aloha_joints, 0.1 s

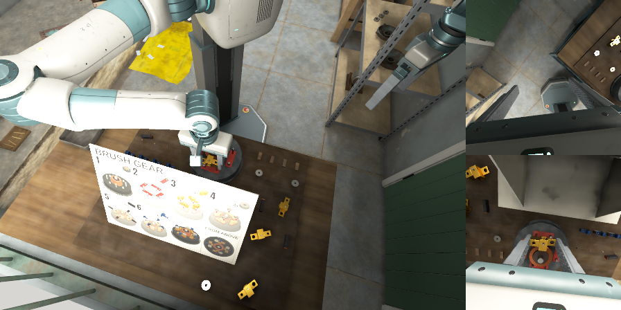R joints 97 70 -103 132 -92 84 -69, 435 -352 120, 0 0 -100, -76 -65 0, 62. L joints 100 35 -84 104 -79 100 -110, 580 162 275, 0 0 -100, 0 -100 0, 128. Torso joints 729. Base. Camera 695 -452 746, -35 25 -90, 53 85 3
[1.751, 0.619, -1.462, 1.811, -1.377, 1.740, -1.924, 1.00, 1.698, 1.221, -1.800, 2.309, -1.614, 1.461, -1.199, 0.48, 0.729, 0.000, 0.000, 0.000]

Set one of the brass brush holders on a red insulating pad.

[1.750, 0.619, -1.462, 1.812, -1.377, 1.740, -1.924, 1.00, 1.689, 1.221, -1.803, 2.308, -1.626, 1.453, -1.199, 0.40, 0.729, 0.000, 0.000, 0.000]
